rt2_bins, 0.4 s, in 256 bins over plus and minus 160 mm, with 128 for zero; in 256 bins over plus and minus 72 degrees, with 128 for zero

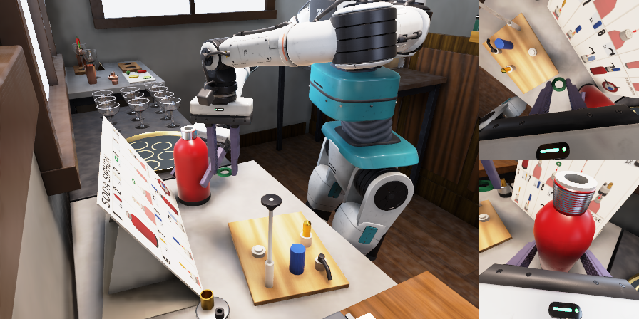R 526 106 815, 51 63 -59, 77 -63 0, 93. L 437 250 913, 0 0 -100, 96 -29 0, 36. Base. Camera 487 972 1295, -11 -89 -45, -99 13 -2

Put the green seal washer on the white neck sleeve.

0 128 128 128 128 128 128 90 155 75 169 128 128 128 187 128 128 128
